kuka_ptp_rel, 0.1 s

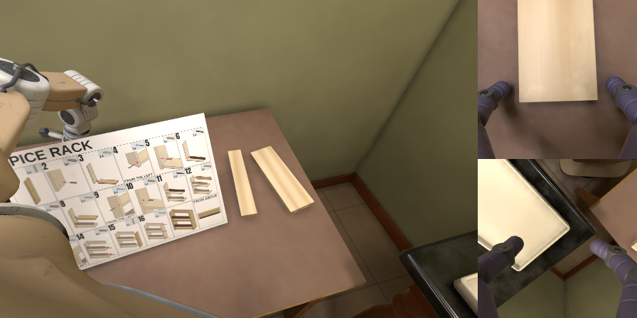R joints 148 33 -120 116 -74 43 76, 330 -256 334, 0 0 -100, 0 100 0, 70, tips 0 -44 146, 0 43 147. L joints 78 63 -124 43 -65 0 -63, 225 750 16, -30 39 -87, 79 62 0, 102, tips 0 59 146, 0 -59 146. Torso joints 501. Base. Camera 88 43 588, 57 35 -74, 52 -86 0

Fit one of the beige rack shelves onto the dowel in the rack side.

R: GRIP(70.4)
L: GRIP(94.7)
L: SET_thumb({thumb_x 0.0, thumb_y -6.6, thumb_z -0.6})
L: SET_index({index_x 0.0, index_y 5.8, index_z -0.5})
